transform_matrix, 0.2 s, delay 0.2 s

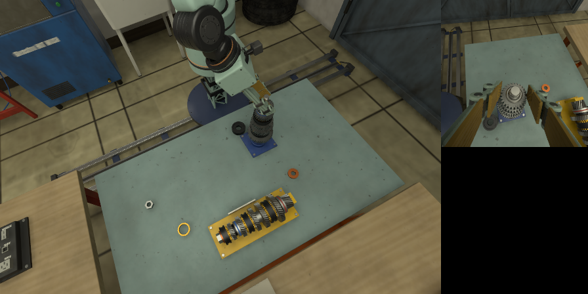R 655 -76 1032, 18 50 -85, 94 -34 0, 59. Camera 1006 -376 1618, -42 14 -90, 45 89 -7
matrix: 0.290 0.940 0.180 0.655 0.798 -0.341 0.498 -0.076 0.529 -0.001 -0.849 1.032; gripper: 0.059

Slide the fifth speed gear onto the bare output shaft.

matrix: 0.290 0.940 0.180 0.655 0.798 -0.341 0.496 -0.076 0.528 0.000 -0.850 1.031; gripper: 0.082
